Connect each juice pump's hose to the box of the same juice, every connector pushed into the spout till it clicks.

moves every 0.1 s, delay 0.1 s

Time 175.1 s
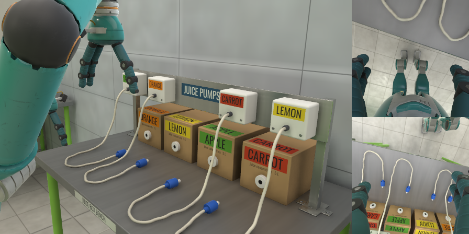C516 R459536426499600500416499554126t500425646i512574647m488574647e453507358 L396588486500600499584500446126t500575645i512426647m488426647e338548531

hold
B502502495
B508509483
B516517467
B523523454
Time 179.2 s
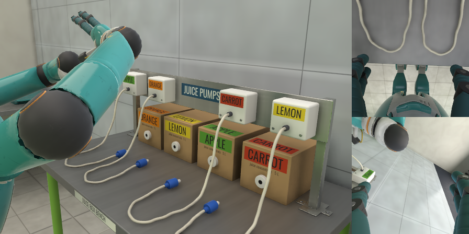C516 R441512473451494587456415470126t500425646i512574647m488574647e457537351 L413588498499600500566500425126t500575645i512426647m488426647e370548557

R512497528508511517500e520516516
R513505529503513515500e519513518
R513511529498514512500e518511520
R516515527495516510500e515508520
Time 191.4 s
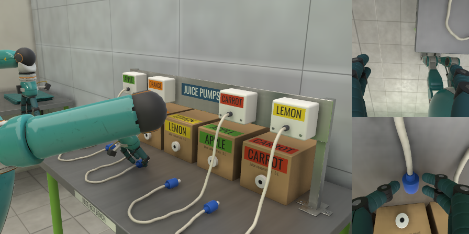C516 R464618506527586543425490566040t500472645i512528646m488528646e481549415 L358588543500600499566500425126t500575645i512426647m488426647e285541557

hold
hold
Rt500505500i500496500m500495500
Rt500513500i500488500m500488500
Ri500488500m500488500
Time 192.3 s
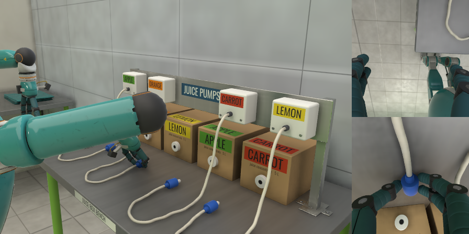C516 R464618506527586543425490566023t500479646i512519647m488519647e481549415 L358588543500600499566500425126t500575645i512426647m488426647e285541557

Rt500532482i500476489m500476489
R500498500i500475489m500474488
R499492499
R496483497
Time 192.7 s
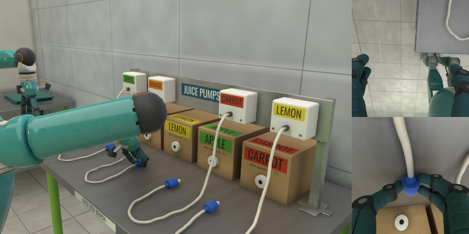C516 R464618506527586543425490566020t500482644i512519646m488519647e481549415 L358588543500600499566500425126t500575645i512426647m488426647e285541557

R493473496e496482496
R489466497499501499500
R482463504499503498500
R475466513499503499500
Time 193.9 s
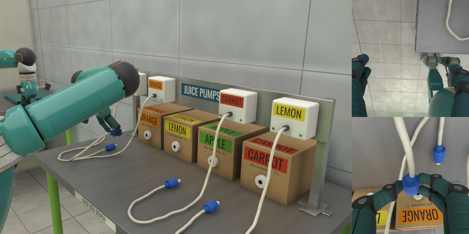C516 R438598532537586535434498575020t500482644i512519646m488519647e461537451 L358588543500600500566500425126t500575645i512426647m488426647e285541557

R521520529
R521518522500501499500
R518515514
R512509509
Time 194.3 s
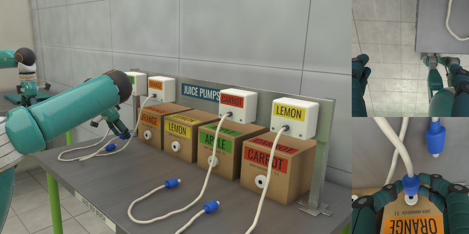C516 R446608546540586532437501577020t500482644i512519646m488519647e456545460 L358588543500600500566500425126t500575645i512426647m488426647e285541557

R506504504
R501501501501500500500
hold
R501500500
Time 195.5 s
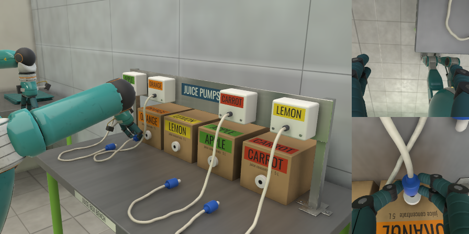C516 R457611552540584537431501572020t500482644i512519646m488519647e458549460 L358588543500600499566500425126t500575645i512426647m488426647e285541557

R507500507
R505500504
hold
hold
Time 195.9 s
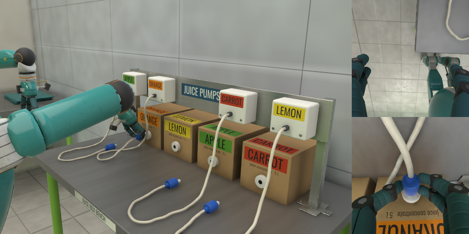C516 R458611554540584537431501572020t500482644i512519646m488519646e457550461 L358588543500600500566500425126t500575645i512426647m488426647e285541556

R506500505
R510501508
R512502510
R515502511
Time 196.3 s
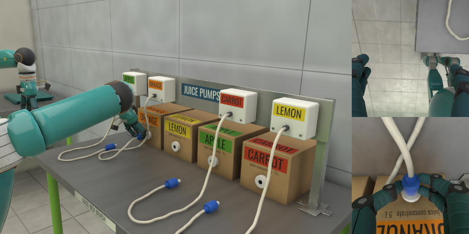C516 R459611555539584537431501572020t500482644i512519646m488519646e457551461 L358588543500600500566500425126t500575645i512426647m488426647e285541556

R514502511
R510502507e498500501
R504501501e501496498
R499500496e504494494
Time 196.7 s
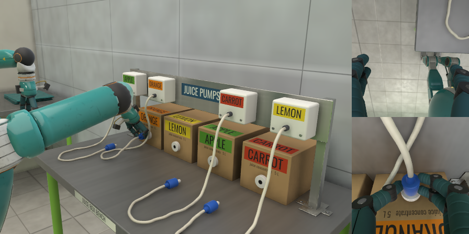C516 R461611557539584537431501572020t500482644i512519646m488518646e456551462 L357588542500600500566500425126t500575645i512426647m488426647e285541556

R498500495
hold
hold
hold
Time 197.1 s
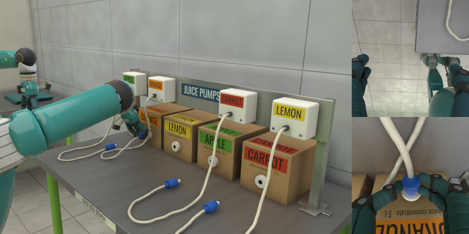C516 R461611557540583538431500572020t500482644i512519646m488519646e456550462 L358588543500600499566500425126t500575645i512426647m488426647e285541557

R500500498t500530484m500475489
R501499499t500520491i500485494m500485494
R499495497t500498499i500503499m500503499
R495489493t500482501i500516500m500516500
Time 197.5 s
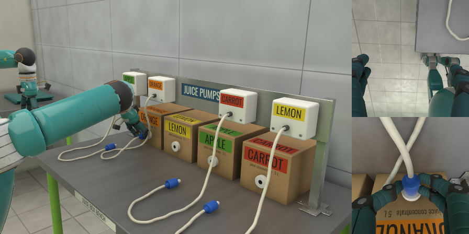C516 R461611557540584538431500572021t500482644i512520646m488520646e456550462 L358588543500600499566500425126t500575645i512426647m488426647e285541557

R489483488t500478501i500517500m500518500
R484480483i500515501
R479480478t500493500i500507500m500507500
R474480473i500502500
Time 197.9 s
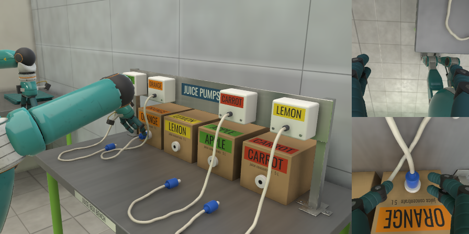C516 R454602549540583538431500572059t500461645i512538647m488537646e459543457 L358588543500600499566500425126t500575645i512426647m488426647e285541556

R470482468500500501500i500499500e506477483
R469485463i500499500
R472488458499500501500
R479491455499500502500
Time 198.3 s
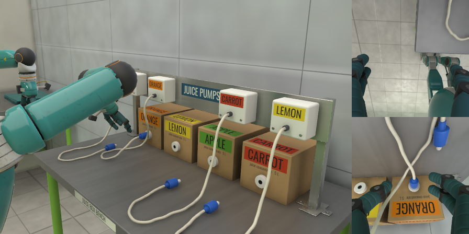C516 R441595533539583539431500572058t500462645i512537647m488537646e462534449 L358588543500600499566500425126t500575645i512426647m488426647e285541556

R495494452
R511496451500499502500e521492459
R523498454e523496452
R530500457e522501449
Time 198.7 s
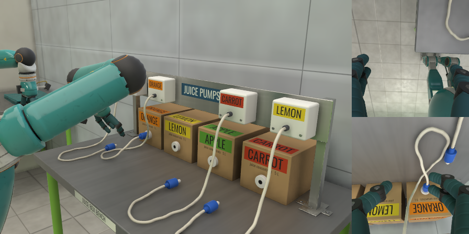C516 R443592515537584540430498571058t500462645i512537647m488537646e468531437 L358588543500600499566500425126t500575645i512426647m488426647e285541556

R533502458499500502500e519504446
R533501459
R533500459500499501500
R533501459500499501500
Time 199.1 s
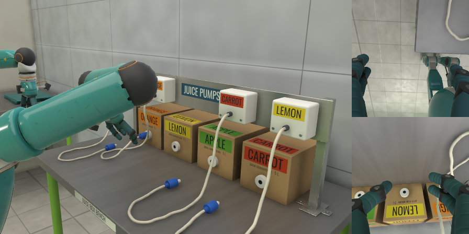C516 R459593494535585540429496570058t500462645i512537647m488537646e477534406 L358588543500600499566500425126t500575645i512426647m488426647e285541556

R533500459500500501500
R533500459500500502500
R533500459
R533500459500499501500
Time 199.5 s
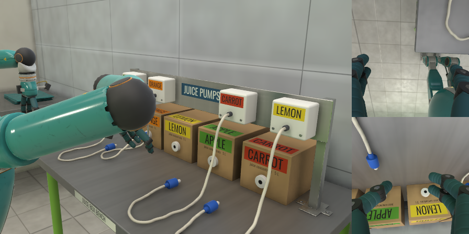C516 R472593478533585540429494570058t500462645i512537647m488537646e477537385 L358588543500600499566500425126t500575645i512426647m488426647e285541556

R533501459
R533500459500500501500
R533500459500500501500
R533500459500499501500
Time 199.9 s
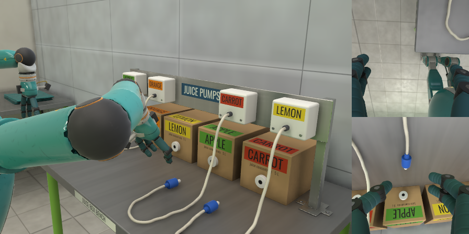C516 R486593460532586541428493569058t500462645i512537647m488537646e468542362 L358588543500600499566500425126t500575645i512426647m488426647e285541556

R533500459500499501500
R533501460500500501500
R532504460500500501500e481507477
R531508461
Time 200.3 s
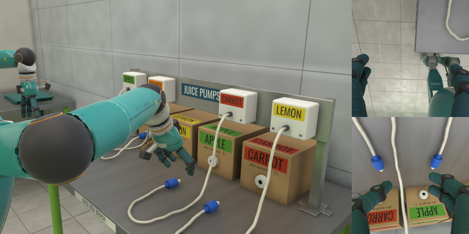C516 R503593439529586541428492569058t500462645i512537647m488537646e456545345 L358588543500600499566500425126t500575645i512426647m488426647e285541556

R525516469500499501500
R517524479
R509522489500500500500
R504516495
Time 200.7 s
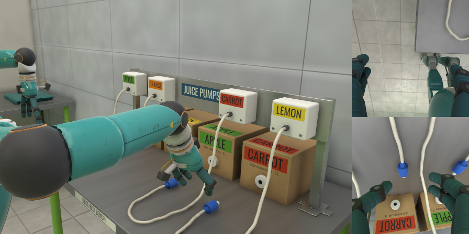C516 R511601430528586542427490568058t500462645i512537647m488537646e452546342 L358588543500600499566500425126t500575645i512426647m488426647e285541556

R501509499
hold
hold
hold
R505506503500501500500t500505500i500495500m500495500
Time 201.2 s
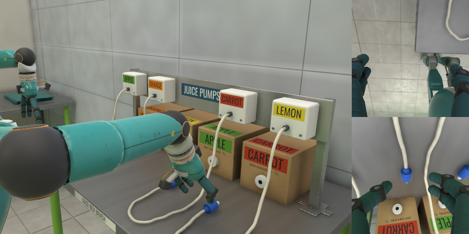C516 R511604429528586542427491568058t500462645i512537647m488537646e452546342 L358588543500600499566500425126t500575645i512426647m488426647e285541556

R511513507500502500500
R514519510500503500500i500495500m500495500
R514521511500504500500t500501500i500499500m500499500
R511520510t500508499i500494499m500494499
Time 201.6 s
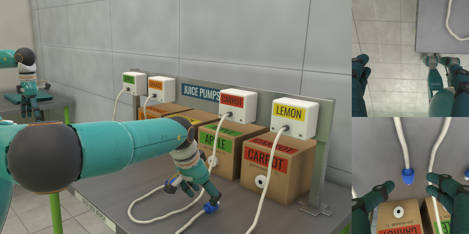C516 R516611432529586541430490570049t500466645i512533647m488533646e458545347 L358588543500600499566500425126t500575645i512426647m488426647e285541556

R508517508t500503500i500498500m500498500
R505512506t500509499i500492499m500493499
R503508503t500499501i500500501m500500501
R501504502t500498501
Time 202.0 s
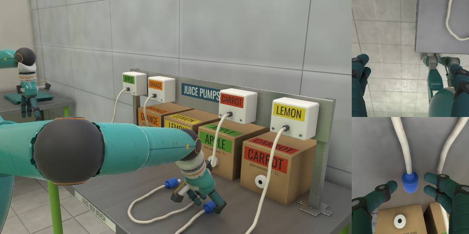C516 R519617436529586541431490571038t500472644i512528646m488528646e462546351 L358588543500600499566500425126t500575645i512426647m488426647e285541557

hold
Rm500501500
hold
Rt500504500i500495500m500495500
Rt500512500i500487500m500488500
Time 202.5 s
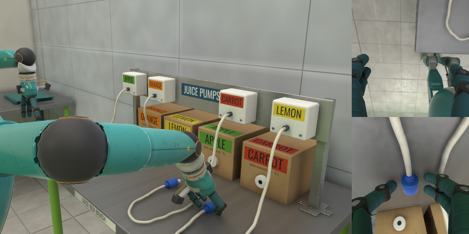C516 R519618436530586541431490571042t500470646i512529647m488529647e462546351 L358588543500600499566500425126t500575645i512426647m488426647e285541556

Rt500512500i500487500m500488500
Ri500496499m500492500
Rt500509497i500492497m500493498
Rt500521490i500482492m500485493
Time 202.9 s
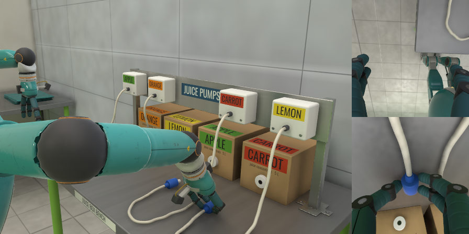C516 R519618436530586541431490571023t500479646i512520647m488519647e462546351 L358588543500600499566500425126t500575645i512426647m488426647e285541556

Rt500531483i500473488m500476489
Rt500530483
R501500499t500530483i500473488m500476489
R506497495500502500500
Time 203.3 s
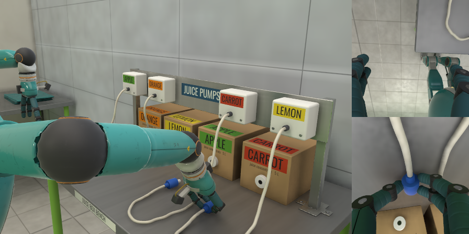C516 R519618436530586541431490571020t500482644i512519646m488518646e462546351 L358588543500600499566500425126t500575645i512426647m488426647e285541556

R512493491500504500500
R520492485500505499500
R526493480500506499500
R528499479500506500500
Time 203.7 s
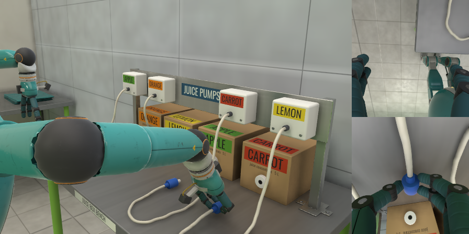C516 R526615431533586539435491576020t500482644i512519646m488518646e461545350 L358588543500600499566500425126t500575645i512426647m488426647e285541556

R526505481500506500500
R520507485500505499500
R513506490500504499500
R506503495
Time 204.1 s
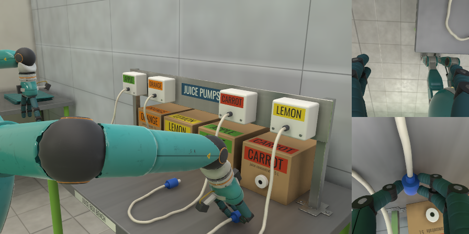C516 R537618423536586536442490581020t500482644i512519646m488518646e462546351 L358588543500600499566500425126t500575645i512426647m488426647e285541556

hold
R500500500
hold
Rt500523489i500479492m500481493
Rt500508497i500492498m500493498
R499499500t500499500i500501500m500501500
Rt500498500i500502500m500502500
R499498499t500498500i500503500m500503500
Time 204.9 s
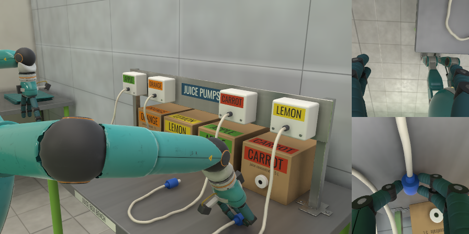C516 R537618422537586536442491581023t500479645i512521647m488519646e462546351 L358588543500600499566500425126t500575645i512426647m488426647e285541556

R497492497t500497500i500504500m500504500
R493484494t500488500i500512500m500512500
R487476491t500485500i500514500m500515500
R481471493500500501500t500487500m500513500e484502483
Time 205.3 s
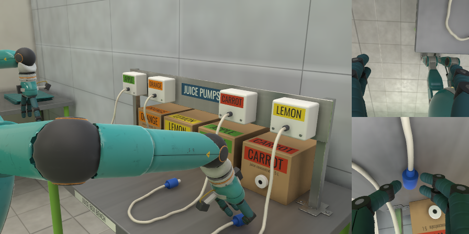C516 R535614421537586536442491581033t500475645i512526647m488524646e460545349 L358588543500600499566500425126t500575645i512426647m488426647e285541556

R474471503500499501500
R467477514
R465488525
R466498533500499501500
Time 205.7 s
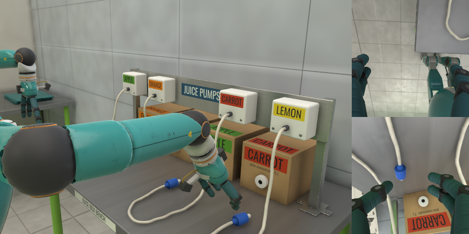C516 R522601423537586536442491581057t500462645i512536647m488536646e454546343 L358588543500600499566500425126t500575645i512426647m488426647e285541557

R467503536
R467504537500499500500
R467504537500499500500
R467504536500499501500
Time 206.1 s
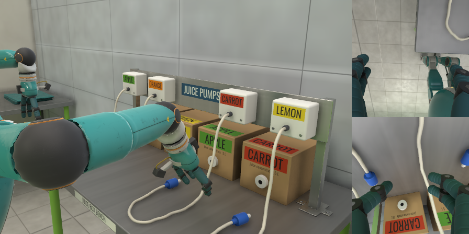C516 R509602437536586536441491580057t500462645i512536647m488537646e457545347 L358588543500600499566500425126t500575645i512426647m488426647e285541557

R468504537
R469504536500499500500
R471503532500499500500
R476503527500499501500
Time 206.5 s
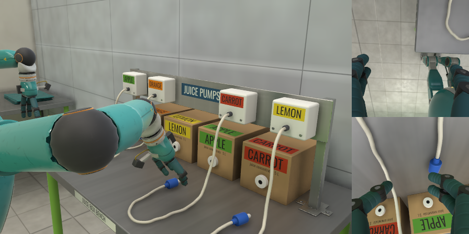C516 R493604455535586537440491579057t500462645i512536647m488537646e468544360 L358588543500600499566500425126t500575645i512426647m488426647e285541557

R483502520
R488502512500499500500e506497513
R494500506e502496506
hold
